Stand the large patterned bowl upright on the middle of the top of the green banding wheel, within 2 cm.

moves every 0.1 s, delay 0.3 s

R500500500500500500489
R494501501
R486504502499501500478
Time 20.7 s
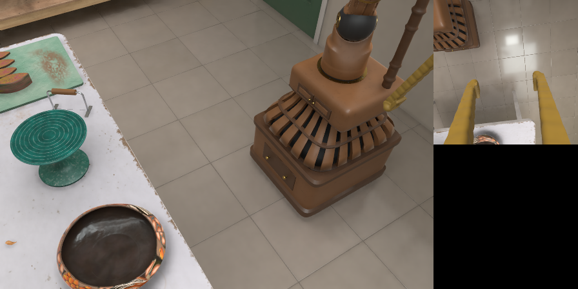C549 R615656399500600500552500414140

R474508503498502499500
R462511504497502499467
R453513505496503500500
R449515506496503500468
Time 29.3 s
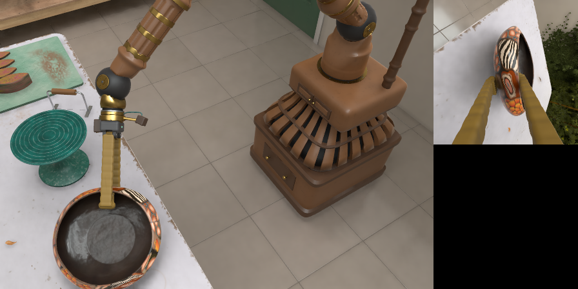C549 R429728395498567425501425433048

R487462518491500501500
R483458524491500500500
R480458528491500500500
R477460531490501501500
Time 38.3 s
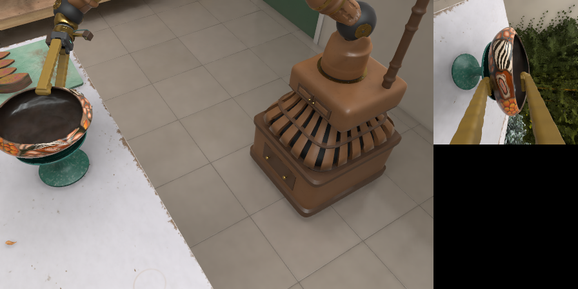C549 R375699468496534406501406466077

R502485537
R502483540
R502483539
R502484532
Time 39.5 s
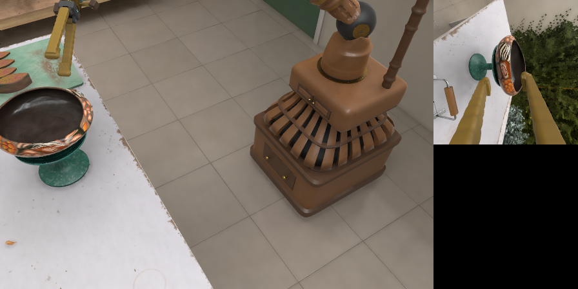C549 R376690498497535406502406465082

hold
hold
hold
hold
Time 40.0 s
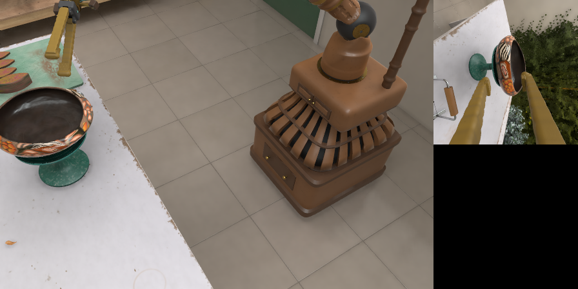C549 R376690498497535406502406465082

done
